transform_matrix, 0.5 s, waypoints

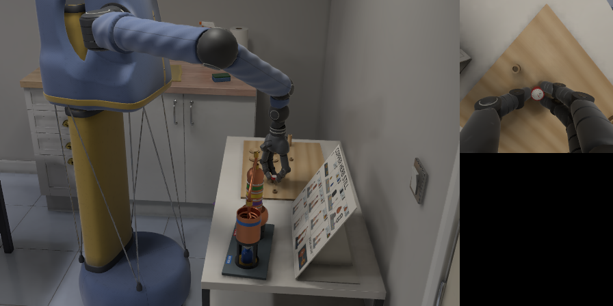R 709 -105 50, 0 0 -100, -84 54 0, 14, tips 0 -20 176, 15 17 178, -15 17 178. Base. Camera 1086 -1845 994, -28 86 -43, 95 32 2
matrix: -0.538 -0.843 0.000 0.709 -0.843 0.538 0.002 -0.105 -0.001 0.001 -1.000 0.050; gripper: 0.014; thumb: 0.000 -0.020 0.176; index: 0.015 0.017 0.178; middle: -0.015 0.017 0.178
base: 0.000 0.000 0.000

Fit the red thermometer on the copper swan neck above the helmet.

matrix: -0.491 -0.871 -0.011 0.710 -0.871 0.491 -0.003 -0.127 0.007 0.008 -1.000 0.157; gripper: 0.000; thumb: 0.000 -0.010 0.173; index: 0.015 0.009 0.175; middle: -0.015 0.011 0.175
